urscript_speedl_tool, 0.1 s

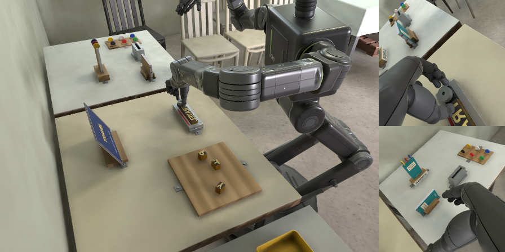R -5 404 1301, -31 66 -68, -77 25 59, 96, tips 15 -12 123, 21 106 124, 4 106 125, -13 107 122, -28 104 102. L -30 642 945, 1 100 1, 27 0 -96, 36, tips 15 -22 125, 24 -70 126, 6 -75 126, -10 -40 66, -22 -39 59. Base. Camera 694, 0 63 78, 100 0 0

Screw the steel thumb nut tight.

speedl(in_tool([0.000, 0.000, 0.000, 0.00, 0.00, 0.00]), a=5) # right
rq_move(0) # right
set_thumb([0.000, 0.000, 0.000]) # right
set_index([0.000, 0.000, 0.000]) # right
set_middle([0.000, 0.000, 0.000]) # right
set_ring([0.000, 0.000, 0.000]) # right
set_little([0.000, 0.000, 0.000]) # right
speedl(in_tool([0.000, 0.000, 0.000, 0.00, 0.00, 0.00]), a=5) # left
rq_move(186) # left
set_thumb([0.002, -0.024, 0.006]) # left
set_index([0.000, 0.025, 0.000]) # left
set_middle([0.001, 0.010, 0.002]) # left
set_ring([0.000, 0.000, 0.000]) # left
set_little([0.000, 0.000, 0.000]) # left
set_base([0.000, 0.000, 0.00])
